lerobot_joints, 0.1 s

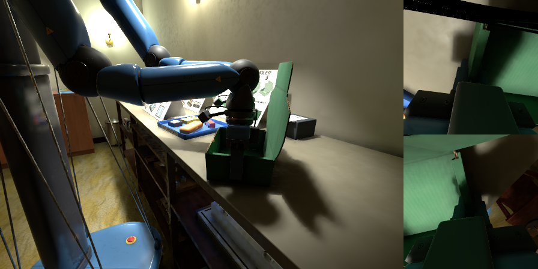R joints -9 17 78 -6 -96 19, 527 -171 31, -2 -11 -99, -19 -97 11, 16. L joints -18 29 59 0 -88 6, 576 57 30, 0 0 -100, -20 -98 0, 13. Torso joints 738. Base. Camera 457 -604 272, -3 95 -32, 100 3 0
{"right_j1.pos": -8.6, "right_j2.pos": 16.5, "right_j3.pos": 77.9, "right_j4.pos": -6.0, "right_j5.pos": -96.3, "right_j6.pos": 19.4, "right_grip.pos": 17, "left_j1.pos": -17.7, "left_j2.pos": 28.6, "left_j3.pos": 59.4, "left_j4.pos": 0.0, "left_j5.pos": -88.0, "left_j6.pos": 6.4, "left_grip.pos": 14, "t1.pos": 738.0, "forward.pos": 0.0, "left.pos": 0.0, "turn_left.pos": 0.0}

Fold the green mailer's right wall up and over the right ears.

{"right_j1.pos": -8.0, "right_j2.pos": 16.2, "right_j3.pos": 78.5, "right_j4.pos": -4.2, "right_j5.pos": -96.2, "right_j6.pos": 19.4, "right_grip.pos": 0, "left_j1.pos": -17.7, "left_j2.pos": 28.7, "left_j3.pos": 58.9, "left_j4.pos": 0.0, "left_j5.pos": -87.7, "left_j6.pos": 6.1, "left_grip.pos": 0, "t1.pos": 737.6, "forward.pos": 0.0, "left.pos": -0.1, "turn_left.pos": 0.0}
